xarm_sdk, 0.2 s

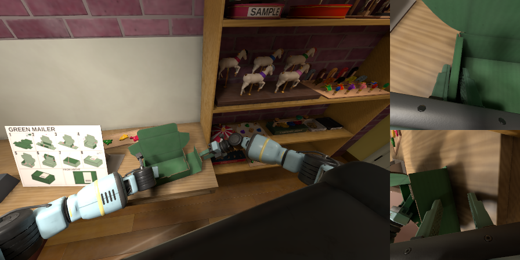R 528 -206 35, 26 74 -62, 3 -64 -76, 43. L 540 106 25, 67 13 -73, 0 -98 -18, 18. Base. Camera 112 -25 633, 71 -23 -66, -30 -95 0
right.set_servo_cartesian([527.7, -205.6, 35.1, -128.8, -11.1, -10.8])
right.set_gripper_position(329)
left.set_servo_cartesian([539.9, 106.4, 25.4, -166.4, -41.3, -9.1])
left.set_gripper_position(137)
base.move(0.0, 0.0, 0.0)

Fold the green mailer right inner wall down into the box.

right.set_servo_cartesian([527.6, -180.5, 32.4, -128.8, -10.7, -10.8])
left.set_servo_cartesian([540.8, 106.0, 10.5, -165.4, -41.9, -9.8])
left.set_gripper_position(123)
base.move(-0.1, 0.1, 0.0)
